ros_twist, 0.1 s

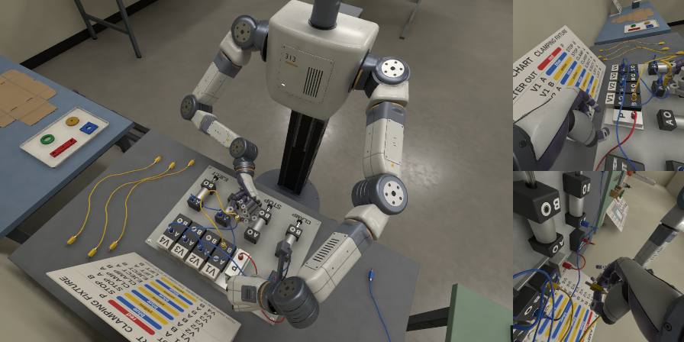R 546 17 158, 94 -8 -33, 9 100 0, 2, tips 18 34 106, 18 58 107, 6 45 63, -10 43 55, -22 42 50. L 677 121 149, -29 -18 -94, -52 86 0, 21, tips 15 -22 124, 15 -72 125, 7 -44 74, -10 -40 66, -22 -39 60. Base. Camera 814 210 897, -51 -26 -82, -50 87 3

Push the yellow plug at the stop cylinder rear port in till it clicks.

right_twist: {linear: {x: -0.040, y: 0.060, z: -0.098}, angular: {x: -0.04, y: -0.13, z: -0.02}}
right_gripper: {position: 0.000}
right_thumb: {thumb_x: -0.010, thumb_y: -0.030, thumb_z: 0.030}
right_index: {index_x: -0.011, index_y: 0.030, index_z: 0.030}
right_middle: {middle_x: 0.000, middle_y: 0.000, middle_z: 0.000}
right_ring: {ring_x: 0.000, ring_y: 0.000, ring_z: 0.000}
right_little: {little_x: 0.000, little_y: 0.000, little_z: 0.000}
left_twist: {linear: {x: 0.000, y: 0.007, z: 0.000}, angular: {x: 0.03, y: 0.02, z: -0.02}}
left_gripper: {position: 0.021}
left_thumb: {thumb_x: 0.000, thumb_y: 0.000, thumb_z: 0.000}
left_index: {index_x: 0.000, index_y: 0.000, index_z: 0.000}
left_middle: {middle_x: 0.000, middle_y: 0.000, middle_z: 0.000}
left_ring: {ring_x: 0.000, ring_y: 0.000, ring_z: 0.000}
left_little: {little_x: 0.000, little_y: 0.000, little_z: 0.000}
cmd_vel: {linear: {x: 0.000, y: 0.000}, angular: {z: 0.00}}
